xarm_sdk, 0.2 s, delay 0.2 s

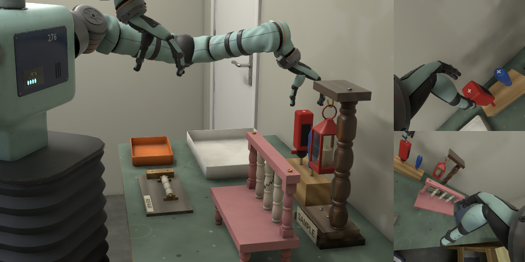R 341 37 1216, -1 0 -100, 100 0 -1, 81, tips 13 -10 103, 18 89 104, 3 90 105. L 600 436 1073, 0 0 -100, -88 -48 0, 66, tips 13 0 105, 18 -78 106, 4 -79 105. Base. Camera 786 -956 1415, -32 90 -30, 94 34 0
right.set_servo_cartesian([341.4, 36.9, 1216.4, -179.6, 0.2, 90.0])
right.set_gripper_position(850)
right.move_thumb(12.6, -10.4, 103.3)
right.move_index(17.8, 89.0, 104.3)
right.move_middle(3.4, 89.7, 105.3)
left.set_servo_cartesian([599.8, 436.3, 1072.9, 179.8, 0.1, -61.6])
left.set_gripper_position(697)
left.move_thumb(12.9, 0.2, 104.6)
left.move_index(17.6, -78.4, 105.5)
left.move_middle(3.5, -78.5, 105.3)
base.move(0.0, 0.0, 0.0)

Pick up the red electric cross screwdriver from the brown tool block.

right.set_servo_cartesian([341.2, 37.1, 1216.5, -179.6, 0.3, 90.0])
right.move_thumb(12.6, -10.3, 103.3)
right.move_middle(3.4, 89.6, 105.3)
left.set_servo_cartesian([599.3, 436.2, 1067.9, 179.8, 0.1, -61.4])
left.set_gripper_position(704)
left.move_thumb(13.0, 0.4, 104.6)
left.move_index(17.7, -78.7, 105.6)
left.move_middle(3.6, -78.8, 105.4)
base.move(-0.1, 0.2, 0.0)
